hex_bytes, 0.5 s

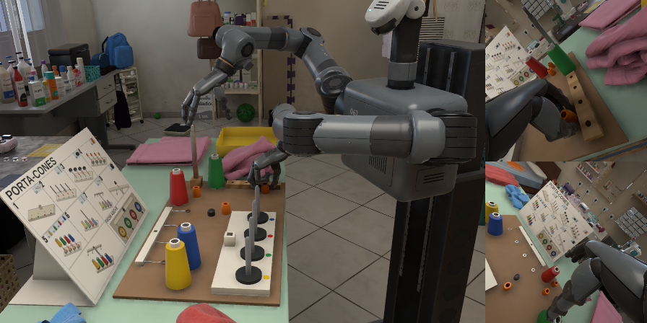R -107 352 1215, 0 100 0, -95 0 -32, 96, tips 17 -13 122, 29 106 123, 6 107 125, -18 107 121. L 53 591 1262, -2 100 0, 100 2 4, 27, tips 17 -23 124, 25 -66 125, 6 -67 124, -13 -40 66. Camera 623, -1 37 93, 100 3 0

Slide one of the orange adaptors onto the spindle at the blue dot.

800800800800800800000800800800800800800800800800800800800800800800800800800EFC7FF7CB7F78038417FA80082A7F7800800800
